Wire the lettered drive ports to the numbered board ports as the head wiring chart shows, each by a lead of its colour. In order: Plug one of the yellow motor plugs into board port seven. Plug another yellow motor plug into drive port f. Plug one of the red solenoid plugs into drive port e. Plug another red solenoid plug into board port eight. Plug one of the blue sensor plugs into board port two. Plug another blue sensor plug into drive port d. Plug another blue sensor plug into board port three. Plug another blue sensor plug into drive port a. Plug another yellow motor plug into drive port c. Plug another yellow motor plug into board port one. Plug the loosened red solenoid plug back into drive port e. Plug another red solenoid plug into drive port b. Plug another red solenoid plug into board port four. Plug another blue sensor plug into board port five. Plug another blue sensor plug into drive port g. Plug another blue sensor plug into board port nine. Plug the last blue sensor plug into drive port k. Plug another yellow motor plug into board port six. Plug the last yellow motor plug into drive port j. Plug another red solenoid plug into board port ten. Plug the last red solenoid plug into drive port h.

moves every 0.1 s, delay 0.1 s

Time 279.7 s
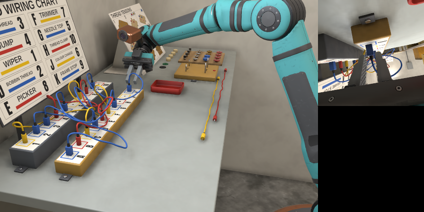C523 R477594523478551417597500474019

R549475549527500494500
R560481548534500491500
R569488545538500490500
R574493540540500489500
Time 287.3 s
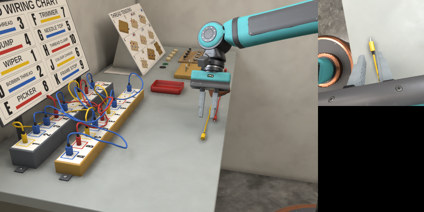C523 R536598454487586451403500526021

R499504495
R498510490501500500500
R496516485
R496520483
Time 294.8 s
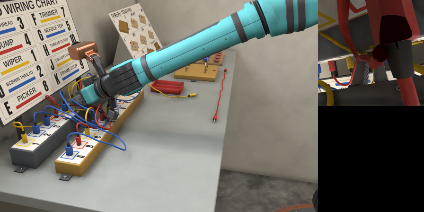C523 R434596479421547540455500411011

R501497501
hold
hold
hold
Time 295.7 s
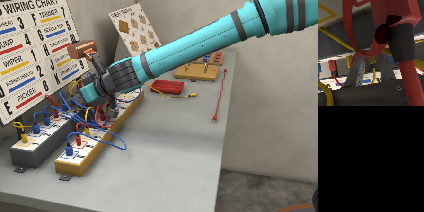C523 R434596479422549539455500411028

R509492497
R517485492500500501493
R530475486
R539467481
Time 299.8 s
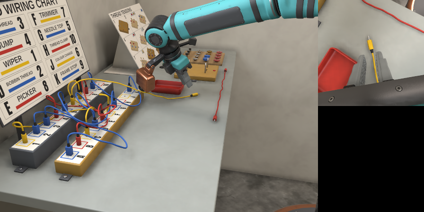C523 R528598522544587524548500413021

R511509505
R516515508500498500500
R517519509500497500500
R516521508
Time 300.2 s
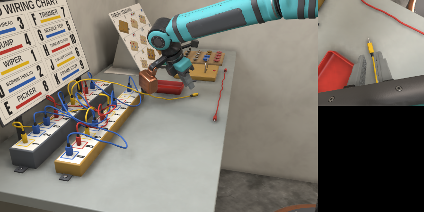C523 R532602524544587525550500413021

R512521506
R507517503
R504513501
R502507500
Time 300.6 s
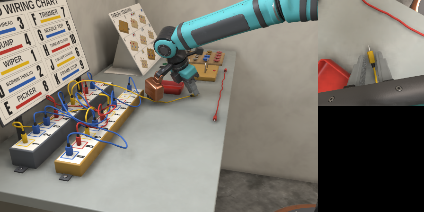C523 R535608526543587525551499414021

hold
hold
R501500500500499501479
hold
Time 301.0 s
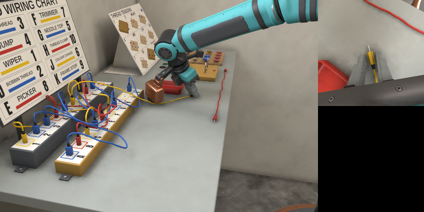C523 R535610526543587525551500414021

hold
R501500499
hold
hold
R501491498500501500500
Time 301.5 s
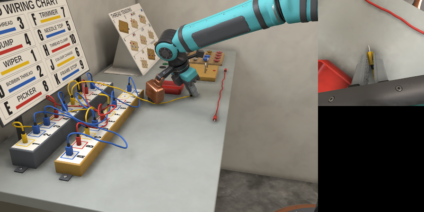C523 R535610527542587526552500415011

R499480497499502502500
R494469491496504508500
R488463483492507515500
R480462476488510523500
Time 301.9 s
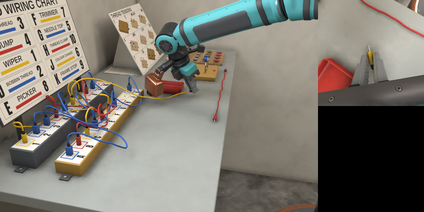C523 R534604525539589523550500413011

R473464471485512529500
R466469469484513534500
R462473470485514536500
R459477472486514538500
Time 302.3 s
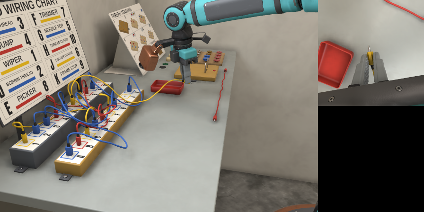C523 R523592515504600502535501406011

R456481474488515538500
R453485477490515539500
R450489480491516539500
R446493483493516540500
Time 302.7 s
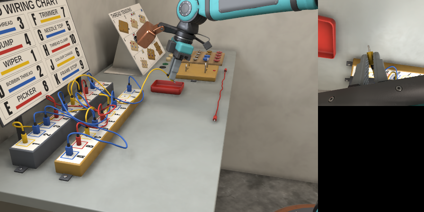C523 R507587507460592493518501402011

R444497487495517539500
R443502491498518537500
R444506496499517534500
R448512500501516528500
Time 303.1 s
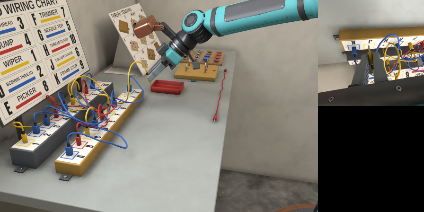C523 R490586504429570499501500400011

R453517503501514522500
R463520505502511515500
R473519505501507509500
R484514503
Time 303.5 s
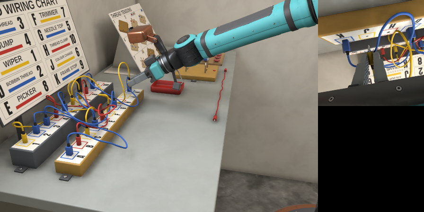C523 R474592505414550513485500401011

hold
hold
hold
hold
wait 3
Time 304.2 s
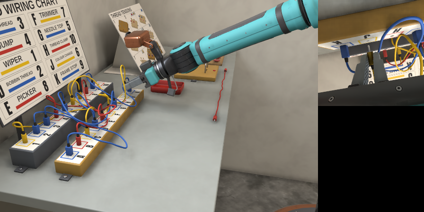C523 R472594506414549514484500401011

R500501499
R499504499
R499506499
R500506500
R501506500
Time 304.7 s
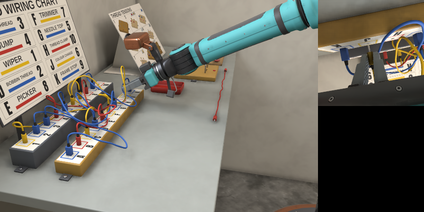C523 R471596506414549514484500401011

R501507499
R501509499
R500511500
R500512500
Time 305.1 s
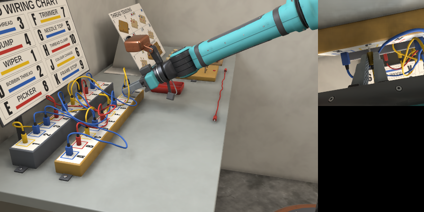C523 R472599506413548514485500401011

R501512500
R500511500500500499500
hold
R500502500
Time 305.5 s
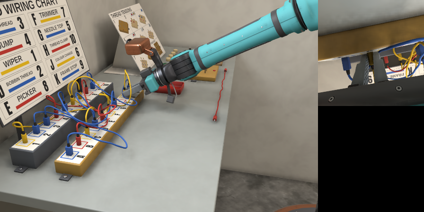C523 R472600506413547514485500401011

R500498500
hold
hold
hold
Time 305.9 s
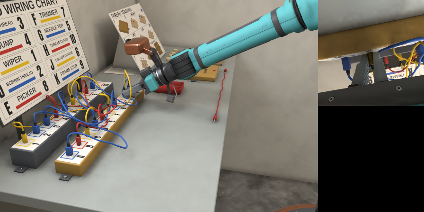C523 R471600506414548513485500401011

R501497500
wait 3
R501497500501500501517
hold
hold
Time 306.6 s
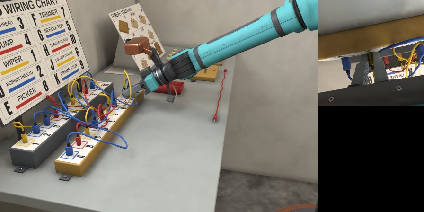C523 R472600506413548513485500401028

R501500499500500500500
R504497498
R512491497
R523483496500500500493
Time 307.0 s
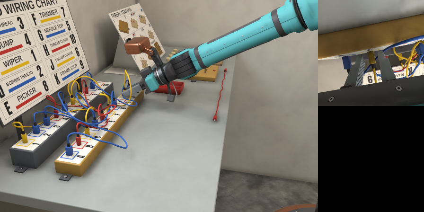C523 R473599506413548513485500401028

R533475495
R538472494500502498500
R538474493499504494500
R536478493498507490500
